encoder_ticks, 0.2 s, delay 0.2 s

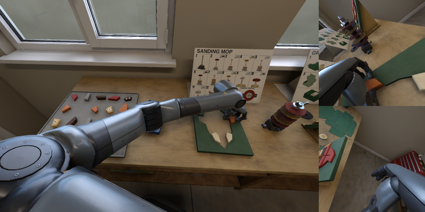R joints 130 88 -123 51 -96 108 -113, 488 -586 1181, -12 21 -97, -13 -97 -19, 96, tips 17 -13 122, 29 106 123, 6 107 125, -18 107 121. L joints 64 2 -54 55 61 -55 -13, 628 -180 798, 0 -1 -100, -39 92 0, 12, tips 17 -26 108, 26 -64 109, 6 -45 64, -14 -43 57. Torso joints 588. Base. Head 22 48. Camera 122 29 1341, 62 25 -74, 37 -93 0
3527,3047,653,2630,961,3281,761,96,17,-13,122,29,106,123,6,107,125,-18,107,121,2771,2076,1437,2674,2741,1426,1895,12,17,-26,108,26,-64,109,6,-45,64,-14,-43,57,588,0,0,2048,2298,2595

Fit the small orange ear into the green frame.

3524,3044,653,2626,963,3280,760,96,17,-13,122,29,106,124,6,107,125,-18,107,121,2774,2072,1437,2663,2744,1429,1889,12,17,-25,108,26,-65,109,6,-45,64,-13,-43,57,588,0,0,2048,2297,2595
